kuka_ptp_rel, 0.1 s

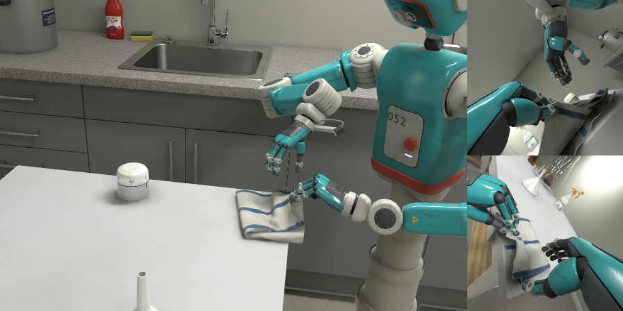R joints 63 39 -62 129 -150 95 -103, 358 -62 989, 16 13 -98, 99 -7 16, 45, tips 10 3 82, 14 58 82, 3 59 82, -8 59 81, -18 60 72. L joints 49 44 -70 98 33 18 24, 386 0 974, 45 -75 -49, -26 41 -87, 0, tips 13 -27 83, 16 -34 83, 3 -27 83, -8 -29 81, -18 -30 72. Torso joints 380. Camera 996 592 1452, -55 -71 -43, -80 60 4

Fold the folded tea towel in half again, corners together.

R: PTP_REL {A1 1.40, A2 -1.01, A3 -2.59, A4 0.02, A5 -1.05, A6 2.43, A7 4.93}
L: PTP_REL {A1 0.34, A2 -0.15, A3 -0.50, A4 -0.52, A5 -0.24, A6 0.64, A7 0.20}
